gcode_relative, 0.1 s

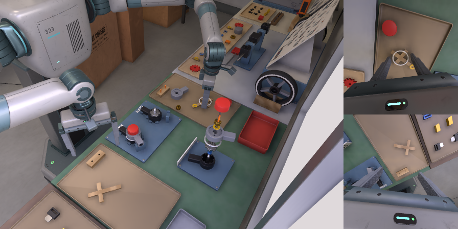R 488 -239 948, 0 0 -100, -60 -80 0, 128. L 630 288 823, 0 0 -100, 35 -94 0, 71. Base. Camera 941 -518 1642, -35 58 -74, 83 55 4

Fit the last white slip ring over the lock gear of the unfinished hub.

T2 G91 G1 X0.4 Y0.7 Z0.1 A0.0 B0.0 C0.0 S55.0
